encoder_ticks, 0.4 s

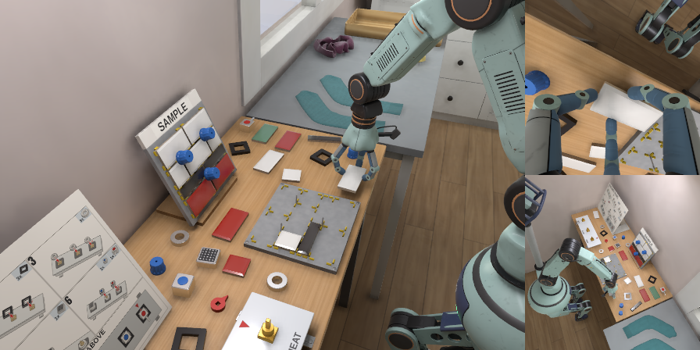R joints 31 19 117 10 35 -125, 342 -216 36, 0 0 -100, 6 100 0, 51, tips 0 -32 143, 31 15 142, -31 15 143. Torso joints 172. Base. Camera 213 735 732, 31 -73 -61, -92 -39 -1
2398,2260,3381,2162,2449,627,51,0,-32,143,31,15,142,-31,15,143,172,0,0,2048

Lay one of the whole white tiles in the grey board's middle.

2300,2219,3379,2134,2481,733,36,0,-30,142,21,13,139,-22,13,140,172,0,0,2048
